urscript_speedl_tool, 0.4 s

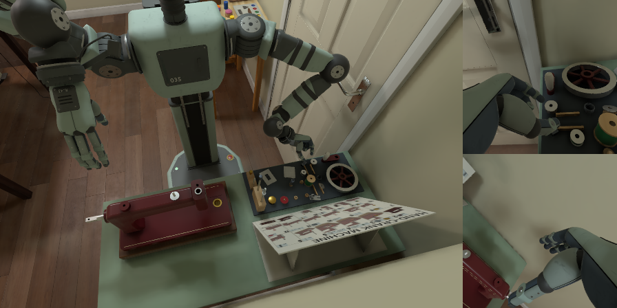R -247 370 262, 0 100 0, 24 0 -97, 81, tips 13 -10 103, 18 89 104, 3 90 105, -11 90 102. L 296 783 483, 38 78 -51, -80 0 -60, 19, tips 13 -17 104, 12 -62 105, 5 -37 62, -8 -34 55. Base. Camera 849, 0 85 53, 100 0 0

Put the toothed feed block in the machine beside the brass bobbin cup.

speedl(in_tool([0.000, 0.000, 0.000, 0.00, 0.00, 0.00]), a=5) # right
rq_move(0) # right
set_thumb([0.000, 0.000, 0.000]) # right
set_index([0.000, 0.000, 0.000]) # right
set_middle([0.000, 0.000, 0.000]) # right
set_ring([0.000, 0.000, 0.000]) # right
speedl(in_tool([-0.008, 0.014, 0.012, -0.02, -0.33, 0.01]), a=5) # left
rq_move(194) # left
set_thumb([0.000, 0.000, 0.000]) # left
set_index([0.000, 0.000, 0.000]) # left
set_middle([0.000, 0.000, 0.000]) # left
set_ring([0.000, 0.000, 0.000]) # left
set_base([0.000, 0.000, 0.000])
